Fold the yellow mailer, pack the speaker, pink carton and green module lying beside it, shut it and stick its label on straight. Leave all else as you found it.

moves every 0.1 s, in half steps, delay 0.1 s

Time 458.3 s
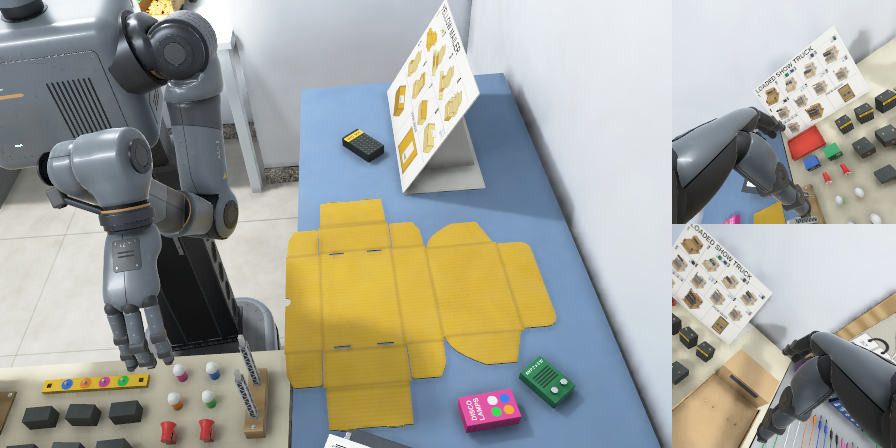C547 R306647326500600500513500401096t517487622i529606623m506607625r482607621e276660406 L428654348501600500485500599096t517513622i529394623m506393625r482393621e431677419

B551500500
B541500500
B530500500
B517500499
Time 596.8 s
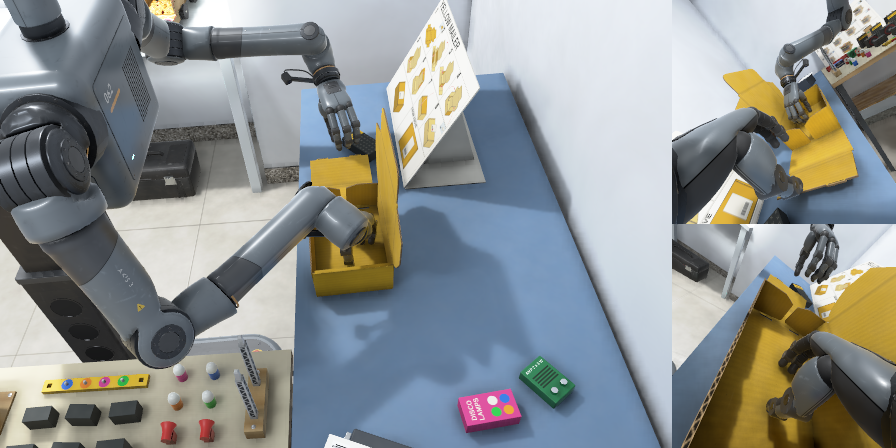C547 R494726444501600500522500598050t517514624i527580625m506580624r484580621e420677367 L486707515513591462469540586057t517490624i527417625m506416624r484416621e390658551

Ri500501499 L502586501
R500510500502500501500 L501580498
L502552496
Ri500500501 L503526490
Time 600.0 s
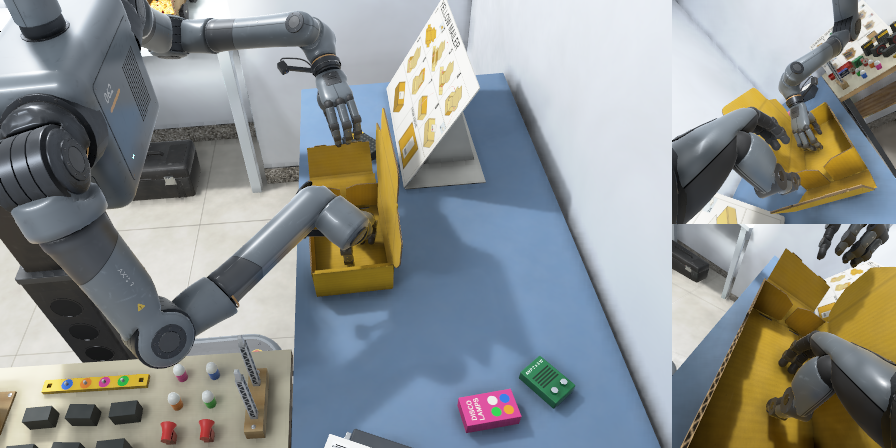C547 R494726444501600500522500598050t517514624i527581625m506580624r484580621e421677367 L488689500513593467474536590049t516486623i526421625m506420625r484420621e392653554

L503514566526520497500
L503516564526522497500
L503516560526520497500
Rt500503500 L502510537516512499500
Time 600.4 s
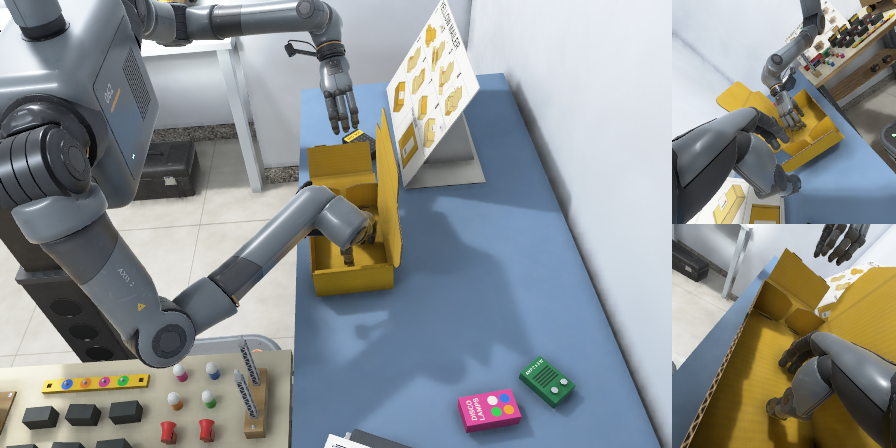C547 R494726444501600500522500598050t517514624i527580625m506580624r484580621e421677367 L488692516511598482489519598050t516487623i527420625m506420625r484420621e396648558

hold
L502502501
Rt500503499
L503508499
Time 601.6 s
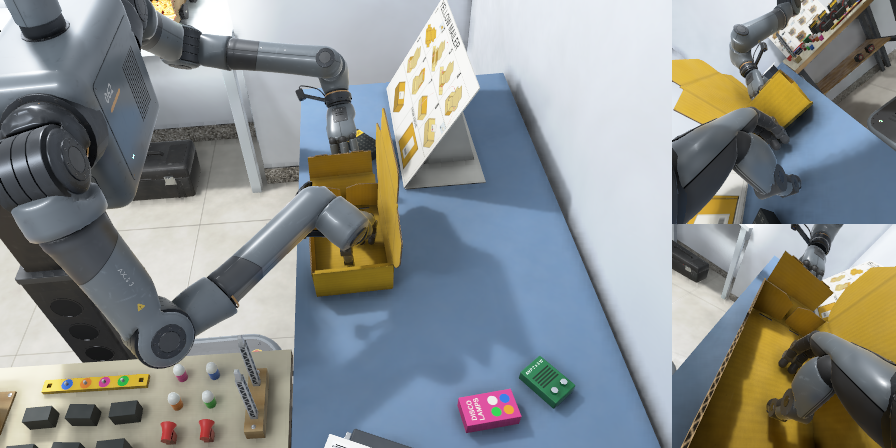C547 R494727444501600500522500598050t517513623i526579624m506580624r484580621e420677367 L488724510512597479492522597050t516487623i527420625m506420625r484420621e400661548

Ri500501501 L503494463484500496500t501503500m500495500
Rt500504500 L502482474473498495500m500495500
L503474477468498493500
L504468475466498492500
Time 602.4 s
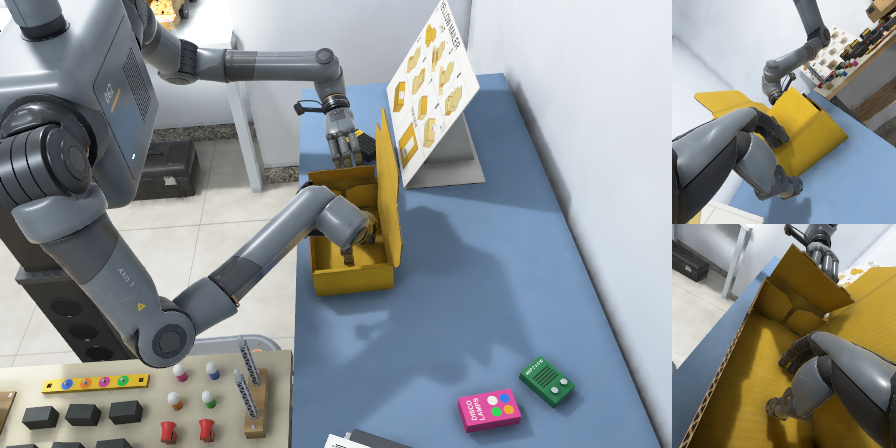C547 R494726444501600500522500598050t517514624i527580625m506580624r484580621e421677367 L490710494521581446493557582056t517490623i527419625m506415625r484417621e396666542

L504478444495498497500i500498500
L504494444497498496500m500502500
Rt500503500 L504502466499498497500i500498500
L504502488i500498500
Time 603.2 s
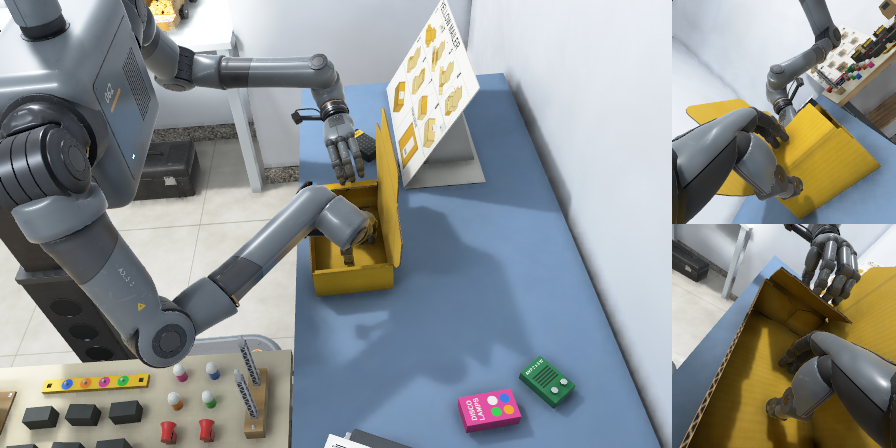C547 R494726444501600500522500598050t517514624i527580625m506580624r484580621e421677367 L491707483524579444493559581057t517490623i527417625m506417625r484417621e395668540

L504528466
L504524475501500498500t500498500i500502500m500502500r500502500
L505514485508498497500t500494500i500503500
L505506489517498497500t500490500i500504500r500505500
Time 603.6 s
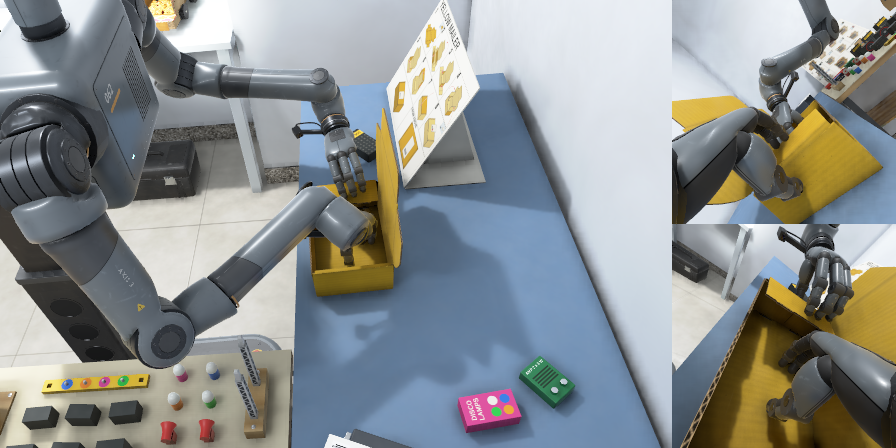C547 R494727445501600500522499598050t517513623i527579625m506580624r484580621e420677367 L491712477526581447493557582057t517491623i527417625m506418625r484418621e396670537

Rt500504500 L505504489521498497500t501490500
L508504488521498497500
Rt501503501i500501500 L507504490520496496500
Rt501503501 L502504492519496494500
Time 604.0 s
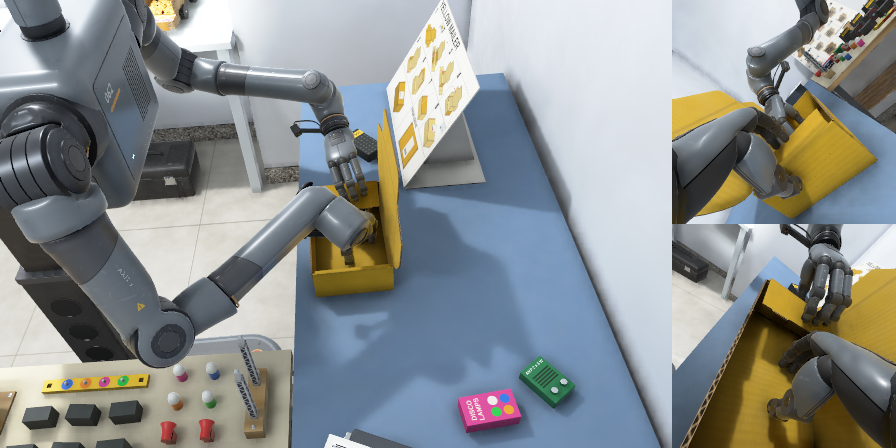C547 R494727445501600500522499598049t516514623i526579625m506580624r484580621e420677367 L492713476528587459492544589053t517488623i527418625m506419625r485422621e396669539

Ri500502500 L501504494521496493500
Ri500501500 L501504494521496493500
Rt502503500 L501502494520498492500t500492500i500503500m500503500r500503500
L500504496520498492500
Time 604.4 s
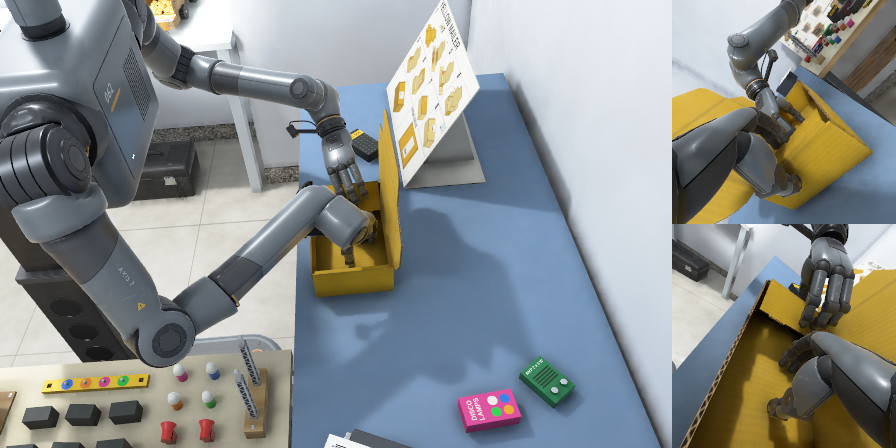C547 R494726445501600500522500598050t516514624i527580625m506580624r484580621e421677367 L492714476534591475492529595051t517487624i527420625m506419625r485423621e395667541

L500504496520498492500
Rt502502500 L500506496520498492500
Rt503502500 L502510496526498488500
L502512496530498486500t500491499i500504500m500502499r500502500
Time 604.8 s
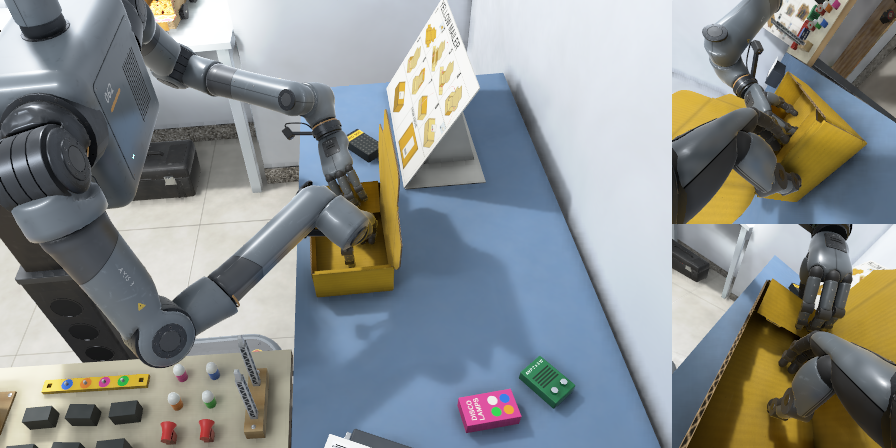C547 R494727445501600500522500598050t516514624i527580625m506580624r484580621e421677367 L492716476540591491492513599046t517484624i526421625m506422625r485425621e394667541

L501512498524498483500t500491499i500505500m500503500
L502514501518498482500t500490499i500506500m500503500r500503500
Ri500499500 L501518503510498480500t500489498i500505499m500503499
Rt503502500 L502518505505500482500t501488498i500506499m500504499r500503500
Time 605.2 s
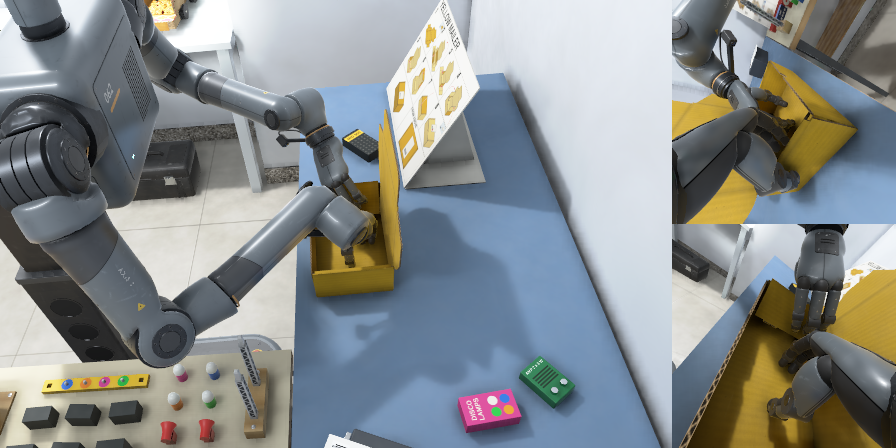C547 R494727444501600500521500598050t516514623i527580625m506580624r484580621e421677367 L492718477550587504492500600039t517480623i526425625m506425624r485427621e392668539

L502518505502500483500t501488498i500506499
Rt504502500 L502520505500500482500t502488498m500503500r500502500
L500520504501500480500t502488498i500506499m500503500r500502500
L500520504503500481500t502488498i500505500m500504500r500503500
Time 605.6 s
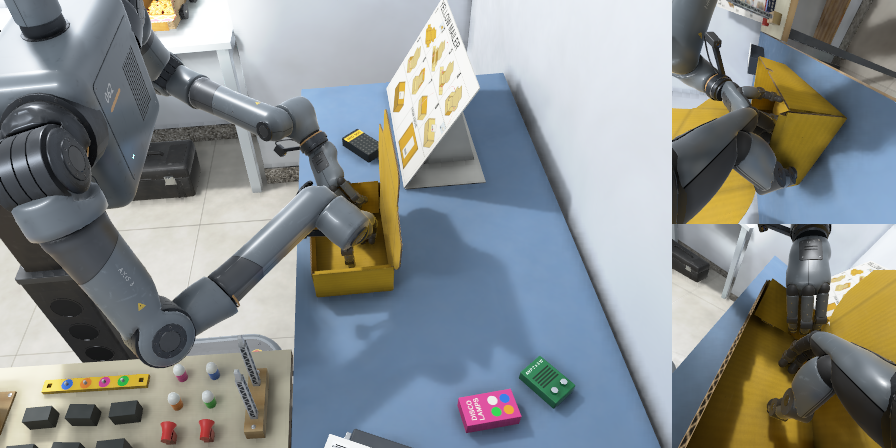C547 R494727445501600500521500598050t516514623i527580625m506580624r484580621e421677367 L493721479563578505492500600027t516473622i526431623m506429624r485430621e385669538

L501520503502500483500t502488498i500506500m500504500
L500522504502500483500t502487497i500507499m500504499r500503500
Rt504501501 L502522505502500487500t503485496i499508498m500504499r500503500
Rt503501501 L504520506501500494500t503484496i499509498m500504499r500503500
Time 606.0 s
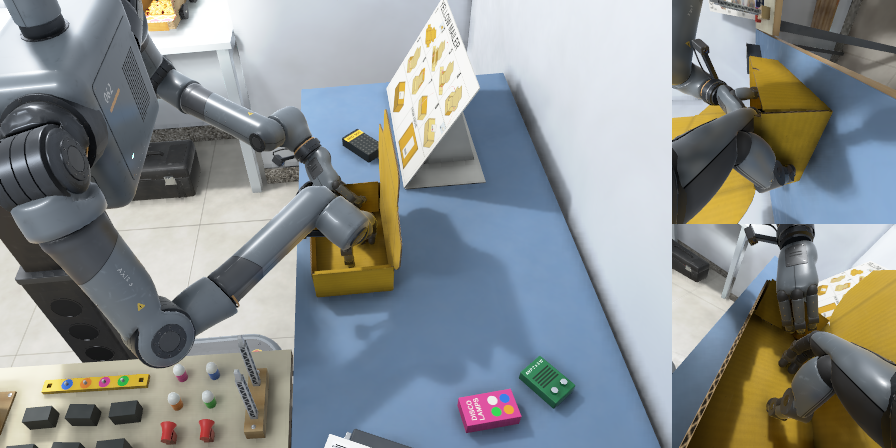C547 R494727444501600500521500598049t517514623i527580625m506580624r484580621e421677367 L493723479572570506492500600021t515470622i525433624m506434623r486434621e381669537

L504518506501500498500t504485496
L504518506501500498500t504484496i499509498m500502500r500502500
Rt503500500 L504512504t504483495i499510498m500503500r500502500
L504504504501500503500t505482495
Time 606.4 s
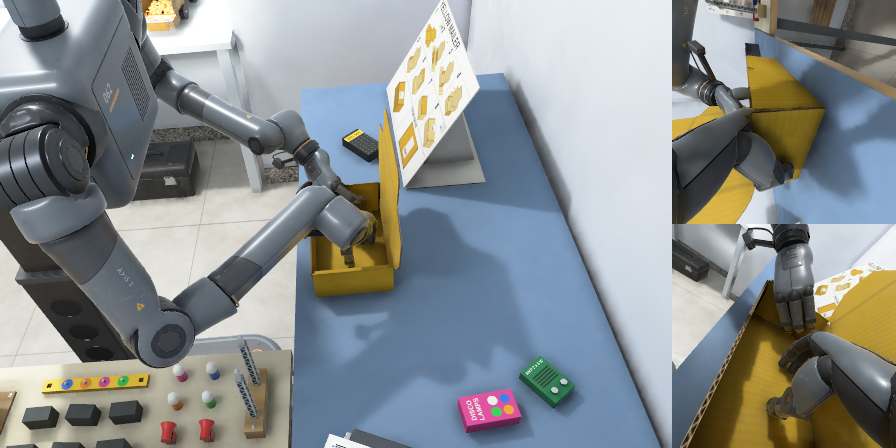C547 R494726444501600500521500598049t517515624i527579625m506580624r484580621e421677367 L493723480574567506492500600015t515467622i525435623m506437623r486436621e380669537

L505496503500500504500t505481494i499512497m500504499r500502500
Rt503499500 L505490503500500504500t505480493i499513496m500505498r500502500
Ri500501500 Lt505479493i499515496m500507498r500502500
Ri500501500 Lt504478492i499516495r500502500
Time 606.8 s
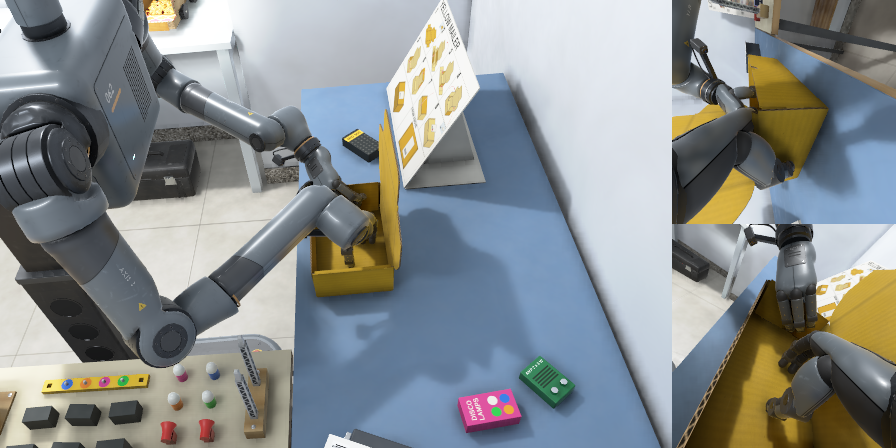C547 R494726445501600500521500598050t518513624i526579625m506580624r484580621e421677367 L493723480571570506491500600013t516466622i525435624m506437623r486439621e381669537

Rt502500500 Lt504477491i499517495m500508498
L502496501t504475490i499518494m500509497r500503500
Rt501500500 Lt505474489m500509496r500505498
Lt505473488i499519493m500510496r500506498
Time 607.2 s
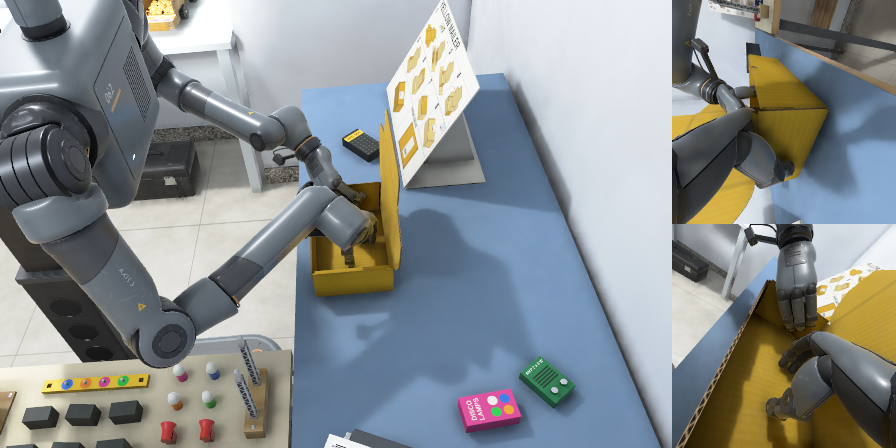C547 R494726445501600501522499598050t518514623i527580624m506580624r484580621e421677367 L493722480571570506492500600012t516465622i525437624m506438624r486440621e381669538

Rt501500501 Li499517494
L502504501501500498500t504478492i499514496m500508497r500503499
L502510501500500496500t504482493i499511496m500507497
Rt501499500 L500514500t504484495i499510497m500506497
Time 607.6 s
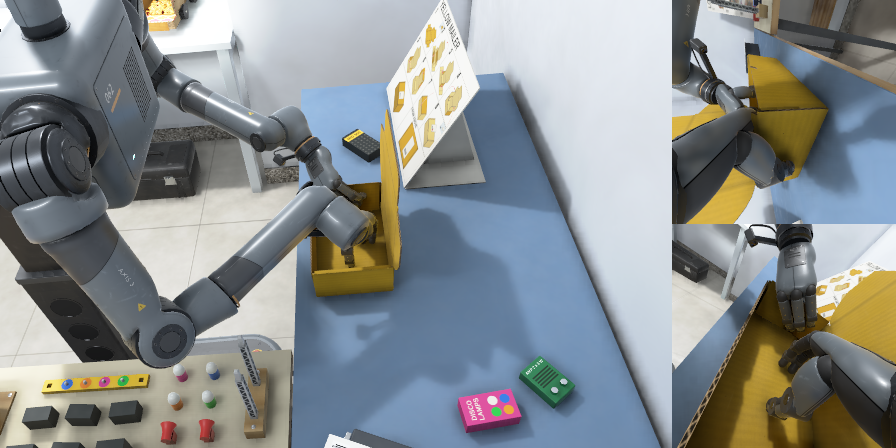C547 R494726445501600500522500598049t517514624i527580625m506580624r484580621e421677367 L494723480573568506492500600012t516466622i525437625m506439624r486441621e381669538

L497516501499498497500t504486496i500509498m500506498r500502499
L498516499t504488497m500505498
Rt502498500 L499516502502500501500t504488497i500508498
L499514502t504488497i500507498m500504498r500501500
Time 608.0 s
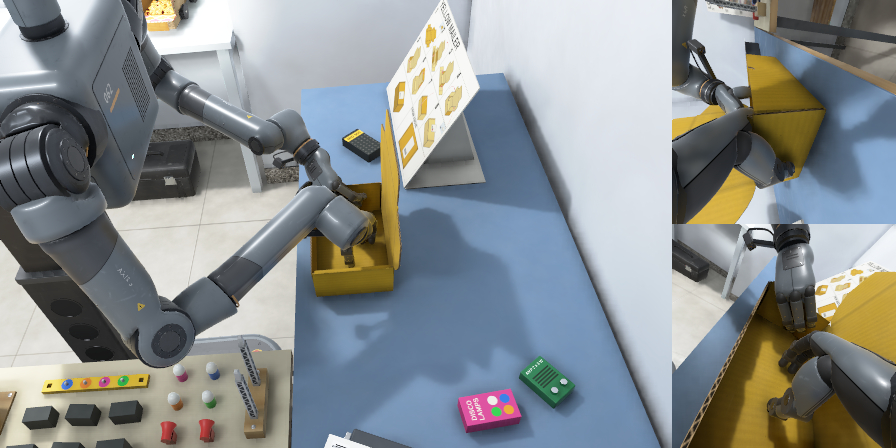C547 R494726445501600500521500598049t516515623i527580625m506580624r484580621e421677367 L493723480574567506491500600012t515467623i525438625m506439624r486441621e380669537

Rt502498501 Lt504489497i500506498
Rt502498501 Lt505485495i500508497
Rt502498501 L499508502500500504500t506475490i499514495m500508497r500503499
L499502502t507468485i499518493m500510495r500504498
Rt502497500 L500496500499500506500
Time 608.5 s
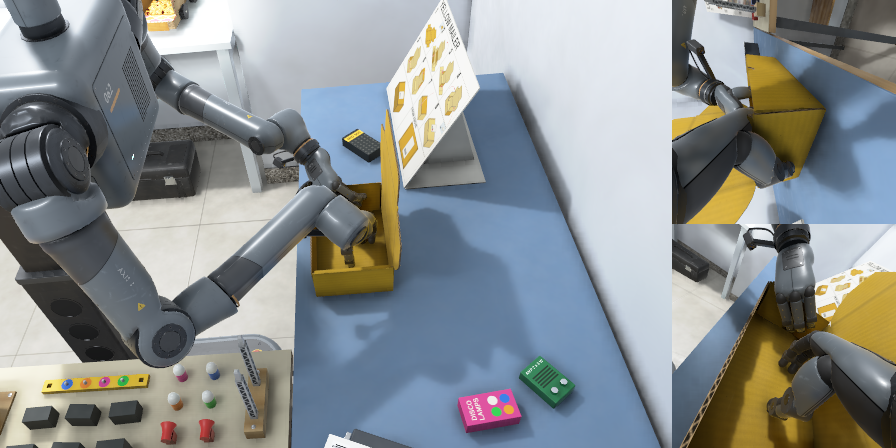C547 R494726445501600500521500598049t516514624i527580625m506580624r484580621e421677367 L493723480574567506492500600011t516466623i525438624m506439624r486441621e380669537

L500490500t507469486i499518493m500511495
L500490500499500502500
hold
hold
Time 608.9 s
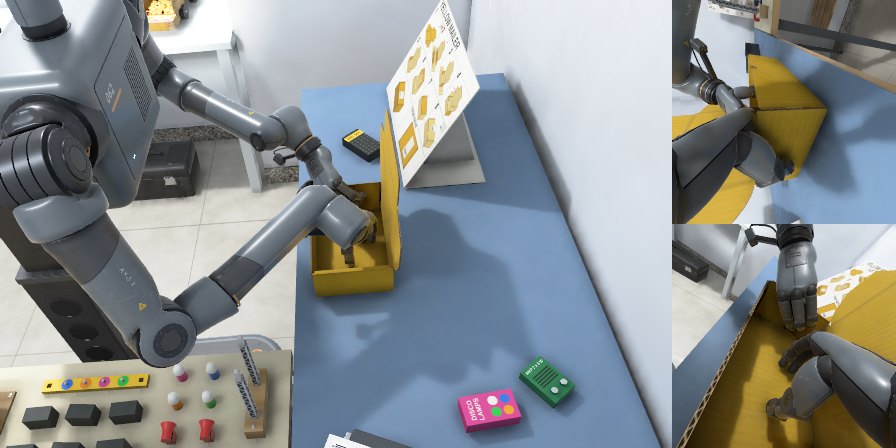C547 R494726445501600501521499598051t517513624i527580624m506580624r484580621e421677367 L493722481571570506492500600009t516464622i525439624m506440624r486441621e381668538

L501496498
Rt501499500
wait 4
Ri500501501 L499494497
hold
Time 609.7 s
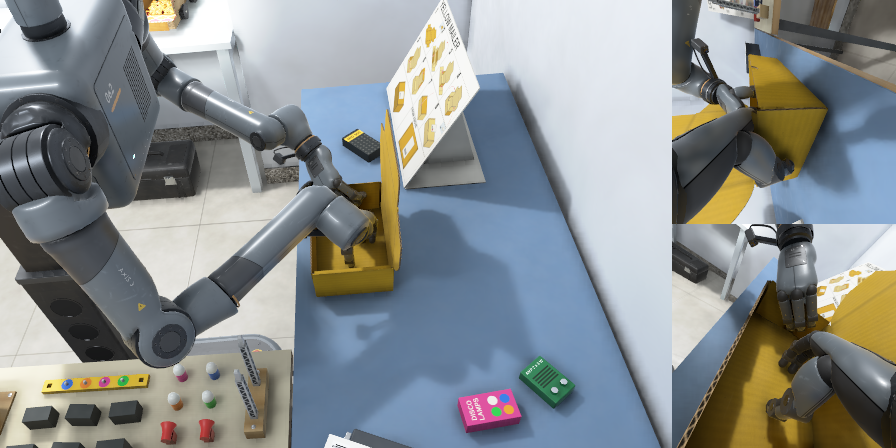C547 R494726445501600501522499598051t517513623i527579624m506580624r484580621e420677367 L493722480571570506492499600009t516464623i525439624m506440624r486441621e381668538

Rt501500501 Lm500512494r500503499
hold
hold
Rt500501500i500502500 L499506497499500497500t506476490i499513496m500510495
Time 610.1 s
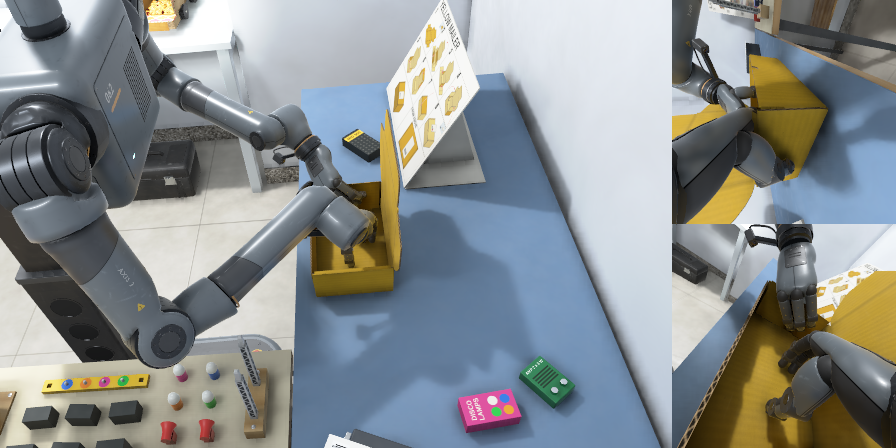C547 R494726445501600502522498598050t517513624i526579625m506580624r484580621e420677367 L493722480571570506492499600009t516465623i525439624m506440623r486441621e381668538

L499514497t505480493i500510497m500509496r500502500
L498520499499498497500t505483494i500508497m500508496r500501500
L498520499500498496500t505485495i500508497m500507496
Ri500499500 L498520499t505487496i500506498m500506497
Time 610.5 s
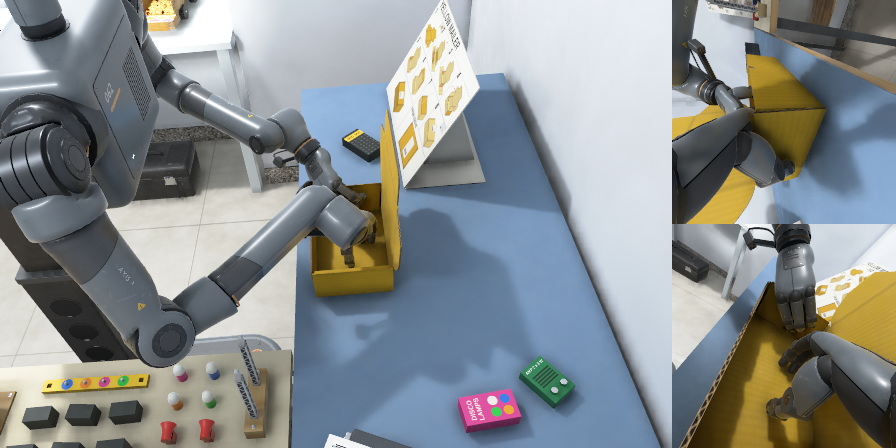C547 R494726445501600500522500598051t516514624i527581625m506580624r484580621e421677367 L493723480574567506491500600010t516466623i525439624m506440623r486441621e380669537

Rt502500500 Li500505499m500505498
Lt505488497i500504499m500504498
Li500504499
Lt505485495i500506498
Ri500499499 L499510502501500503500t506474490i499512496m500507497r500502500
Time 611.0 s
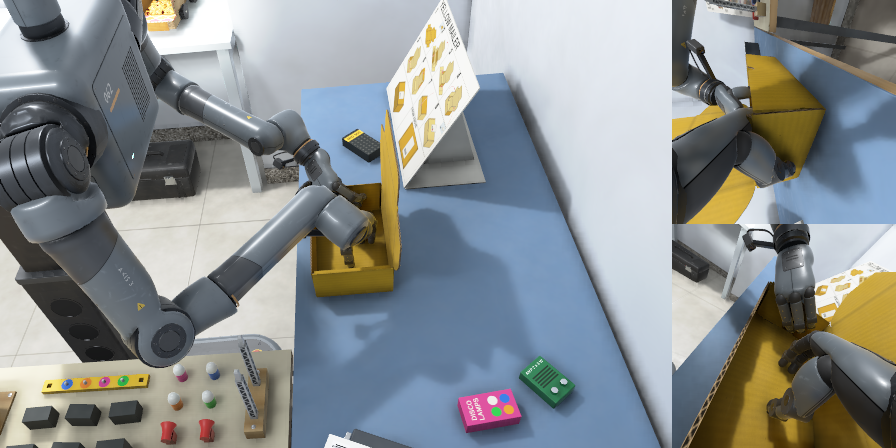C547 R494726445501600500521500598051t516513624i527580625m506580624r484580621e421677367 L493723480574567506491500600010t516467623i525440624m506441623r486441621e380669537

L499502502500500504500t507467485i499515494m500509496r500503499
Rt502501500 L499494502499500506500i499515494m500510495e498500499
L498486499500500504500t507468485i499516494m500511495r500504499e498498499
Ri500501501 Lt506469485r500504499e499498502
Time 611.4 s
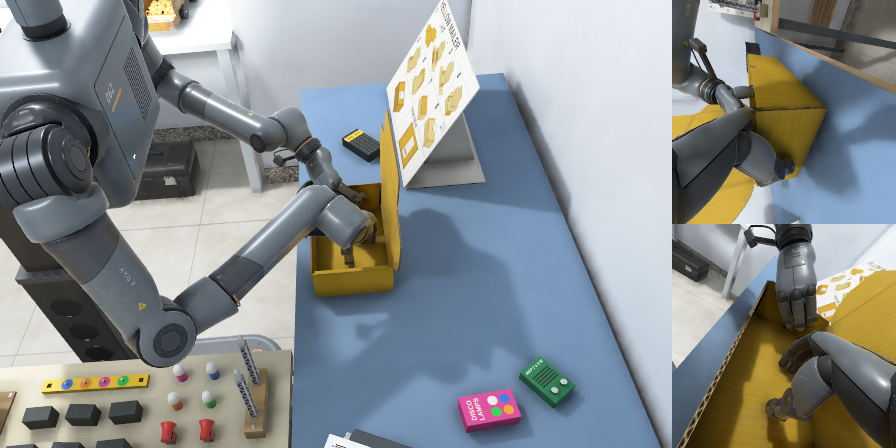C547 R494726445501600500522500598051t517512624i526579624m506580624r484580621e421677367 L493722480571570506492500600007t517464623i525441624m506441623r486441621e381669537

L499492497500500500500
Rt501502500 L500496500i499515494
hold
Rt501502500 L500496500
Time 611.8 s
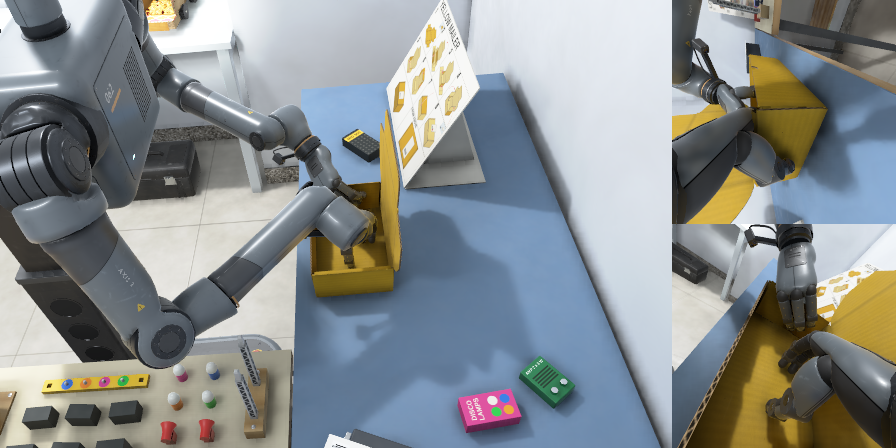C547 R494726445501600502522498598050t517513624i526579625m506580624r484580621e420677367 L493722480571570506492500600007t517464623i525441624m506441623r486441621e381669538

Ri500502501
L500498500t506472487i499513495m500510495
Rt500503499i500503500 L500508500499498493500t505478491i500510497m500509496r500503499
R498514499t500502500 L498518499501498485500t504481493i500507497m500508496r500503499
Rt500502500i500503500 L498522499501500485500t504484495i500507498m500507497r500502499
Ri500501500 L496526500500500487500t503486495i500505498m500506497
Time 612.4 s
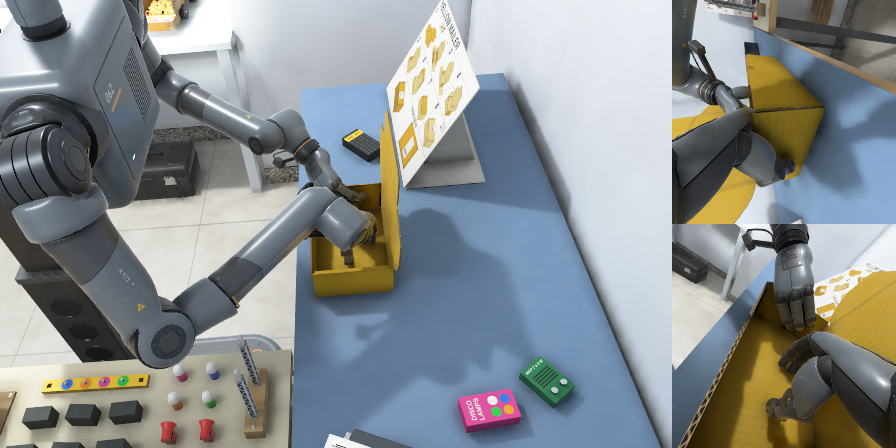C547 R494727445501600501522499598051t517513623i527581625m506580624r484580621e420677367 L493723480575565507491500600008t517465623i525441624m506441623r486442621e379669536

R501510498i500499500 L496530500t502487496i500504499m500505498r499501500
R501510498 Lt500486495i500504498m500501500r500502499
L495528502501502494500t500487496i500503499
Rt501502501 L497528501t501488496
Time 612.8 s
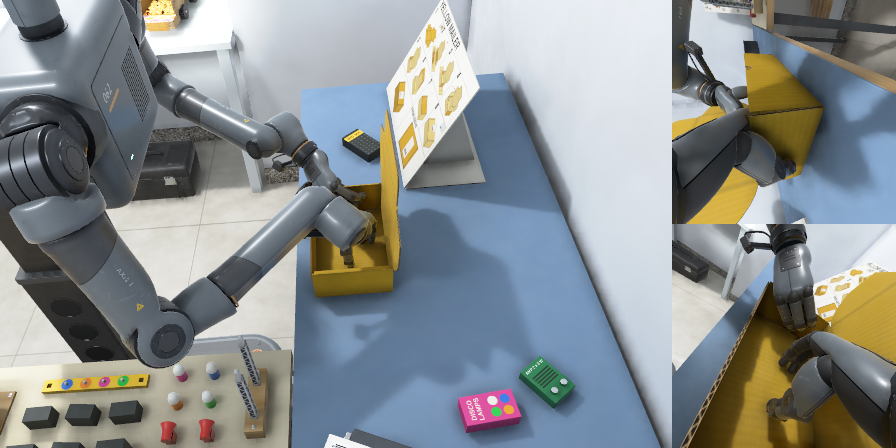C547 R493727445501600500522499598051t517513623i527581625m506580624r484580621e421677367 L493723480577563508490500600006t517466623i524444623m506443623r487443621e378670535

Ri500498500 Lr500501500
Li500501499
Lt501489496m500499500
Lt501489497i500501500
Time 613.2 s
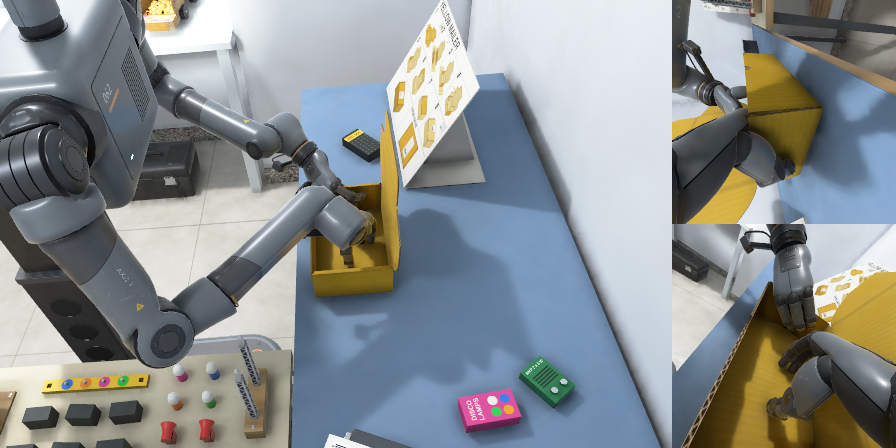C547 R493726445501600500522500598049t517514624i527580625m506580624r484580621e421677367 L493723480577563508490500600006t517466623i524444623m506443623r486443621e378670534

hold
Rt501501500
hold
Lt502490497
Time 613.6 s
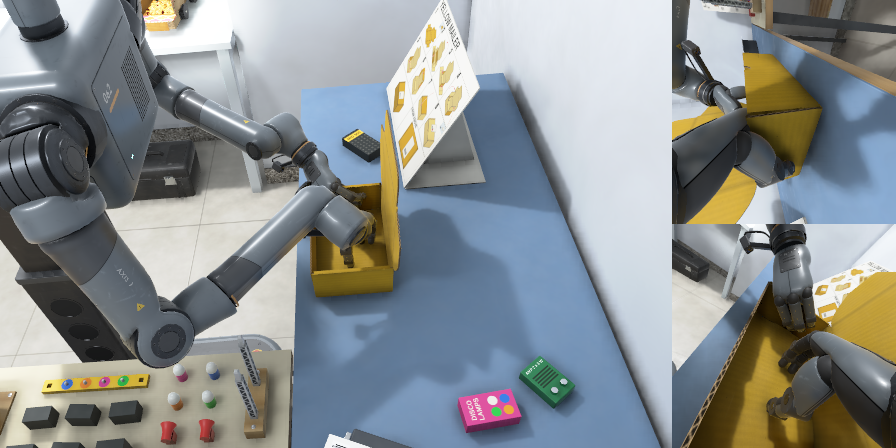C547 R493726445501600500522500598049t517514624i527580625m506580624r484580621e421677367 L493723480577563508490500599007t516466623i524444623m506442623r486443621e378670534

L497514501498504499500t501496499i500501500r500501500
Ri500501500 L497502501498504508500t500501500i500499500r500499500
L500498500498504508500i500499500m500499500r500499500
Rt501501500 L500498500t500502500i500498500m500498500r500498500
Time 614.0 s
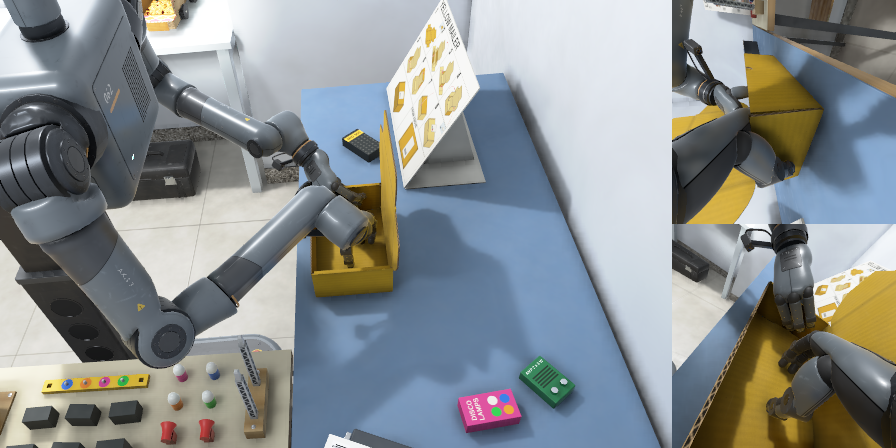C547 R494726445501600500522500598050t517514624i527580625m506580624r484580621e421677367 L493723480574567507491500600009t516467623i524443624m506442623r486442621e380669537

Lt500502500i500498500m500497500r500497500
Rt500501500 L497500501t500500499i500499500m500499500r500499500
L495490502500500509500t500505500i501494500m500494500r499493500e499498502
R500510500 L487472503499500524500t501511500i501487501m500488501r499487500e510492512
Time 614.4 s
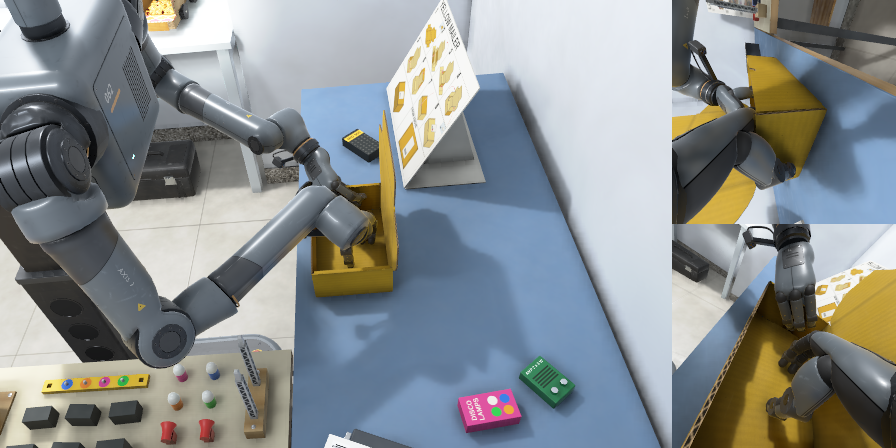C547 R494726444501600500522500598050t517514624i527580625m506580624r484580621e421677367 L493723480573568506492500600012t516469623i525441623m506439623r486440621e380669538

L485462504497500532500t501516500i502482501m500484501r498482500
Rt500499500i500502500m500501501r500501500 L487464503498500535500t501518500i502481501m500482501
R499480497t500495500i501506500m500505501r500505500 L492466503498500535500i501487500m500487500r499488500
R499442497t500494500i501507500m500505500 L496466503498500535500
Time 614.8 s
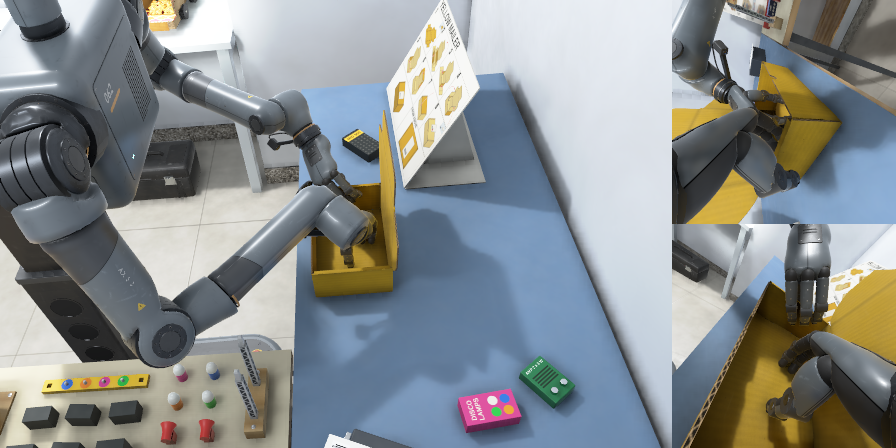C547 R493726445501600500522500598051t517513624i527581625m506581625r484581621e421677367 L489715481555583505491500600051t517487623i527420625m506420624r485421621e386665543

R499414493t500496500i500504500 L500466500497502537500i500497500m500497500
R496412489i500501500 L502464501497500537500r500498500
R496422476500496500500i500499500e507492486 L499464506496498534500
R493432461500492500500 L497464514497496532500
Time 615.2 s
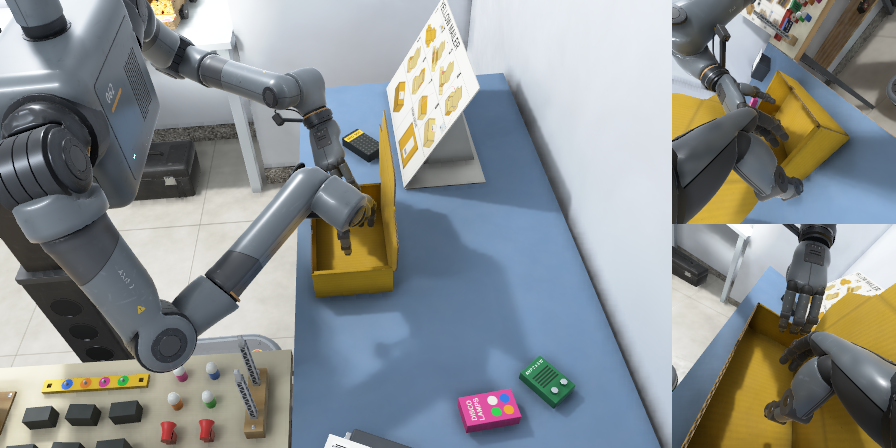C547 R493709443501600501521499598061t517508624i527586625m506585625r484585621e422676363 L488708481532595503491500600060t517491623i527415625m506415624r484415621e397662547

R490444444499490502500 L495462524498492530500
R488456429499490502500 L489458535496488530500
R487462419500488500500 L482456545495482527500
R484466416500486500500 L478454552496478525500e484482519
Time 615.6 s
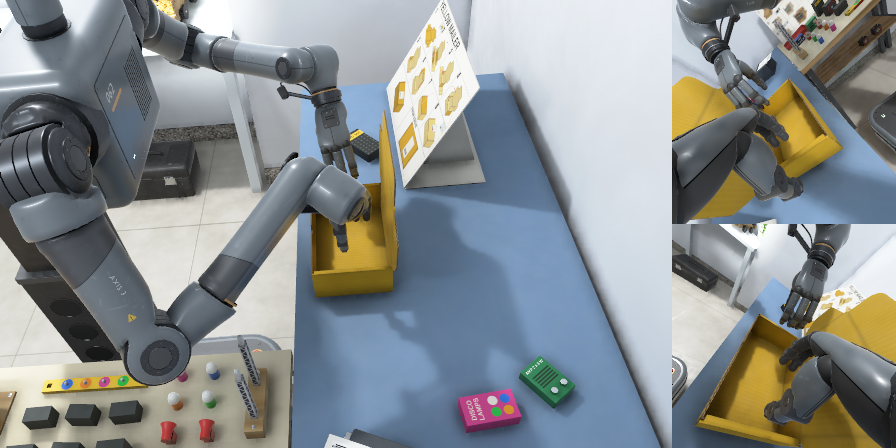C547 R492698432501600501515499599061t517508624i527585625m506585625r484585621e421673357 L486700486512599502485500599060t517491623i527415625m506415624r484415621e401659549

R488478440499490502500 L483470538498484517500
R496492476 L494488517498494508500
hold
hold
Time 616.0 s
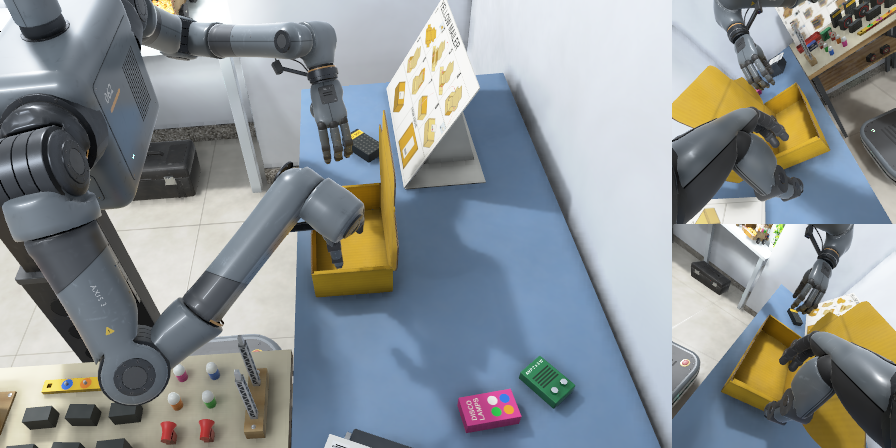C547 R489692419502600501508499600061t517508624i527585625m506585625r484585621e419671349 L482693493500600500474500597060t517491623i527415625m506415624r484415621e398656552

R500500500
hold
R496500498 L498500499
R496502498 L498502499
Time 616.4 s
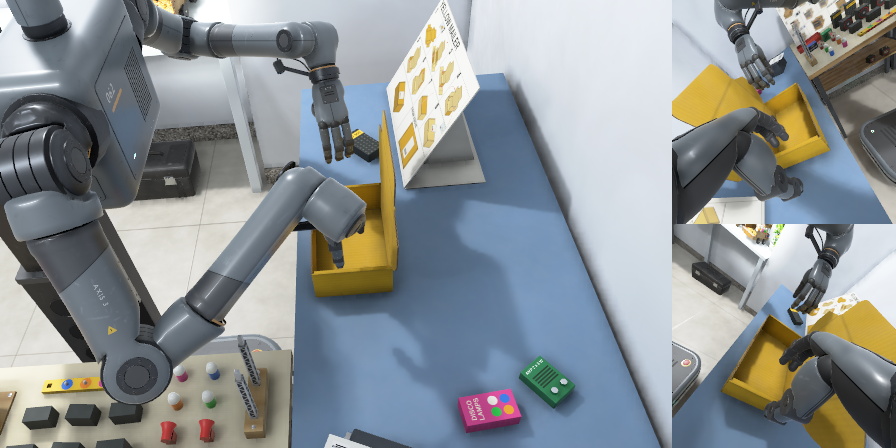C547 R489693419501600501508499600061t517508624i527585625m506585625r484585621e419671349 L482693493499600500474500597060t517491623i527415625m506415624r484415621e399656552

R496502498 L499504502
hold
L500500500
hold
